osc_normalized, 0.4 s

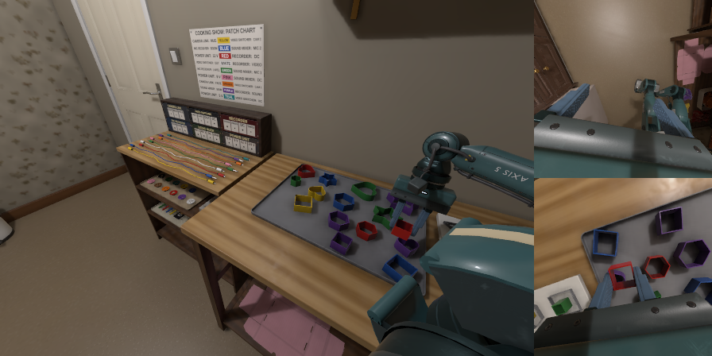R 219 -528 99, -6 21 -98, 95 33 1, 35. L 332 434 296, 0 0 -100, 0 -100 0, 110. Base. Head -32 33. Camera 105 -47 474, 71 -44 -55, -53 -85 0

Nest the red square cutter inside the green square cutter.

[-0.458, -0.370, -0.038, -0.001, -0.006, 0.085, 0.52, 0.000, 0.000, 0.000, 0.000, 0.000, 0.000, -1.00, 0.000, 0.000, 0.000, 0.000, 0.000]
